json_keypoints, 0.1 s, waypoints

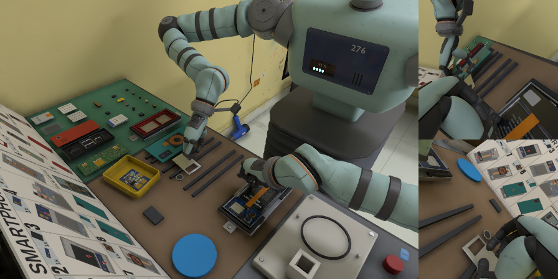R 438 -198 28, 8 2 -100, 97 21 9, 7, tips 14 26 90, 15 54 92, 5 36 62. L 413 -27 27, -7 -14 -99, 0 99 -14, 0, tips 18 -37 68, 15 -38 104, 5 -37 62. Base. Camera 804 197 537, -56 -52 -64, -69 73 1
{"right": {"points": [428.3, -199.9, 148.0, 425.4, -200.7, 27.3, 451.5, -195.2, 29.6], "thumb": [14.3, 25.7, 90.2], "index": [14.6, 53.8, 91.8], "middle": [5.3, 36.4, 62.3]}, "left": {"points": [421.3, -10.2, 145.2, 412.7, -17.6, 25.3, 412.6, -37.4, 28.2], "thumb": [17.7, -36.6, 67.5], "index": [14.8, -37.9, 103.7], "middle": [5.3, -36.9, 62.5]}, "base": [0.0, 0.0, 0.000]}

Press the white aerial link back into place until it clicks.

{"right": {"points": [428.8, -200.0, 148.4, 426.5, -200.5, 27.8, 451.6, -195.1, 30.0], "thumb": [14.4, 26.3, 90.2], "index": [14.2, 53.6, 91.6], "middle": [5.2, 36.5, 62.5]}, "left": {"points": [421.1, -10.1, 143.2, 412.7, -17.7, 23.3, 412.6, -37.5, 26.3], "thumb": [17.8, -36.9, 67.4], "index": [13.8, -45.0, 105.8], "middle": [5.3, -36.8, 62.7]}, "base": [-0.1, 0.2, -0.001]}
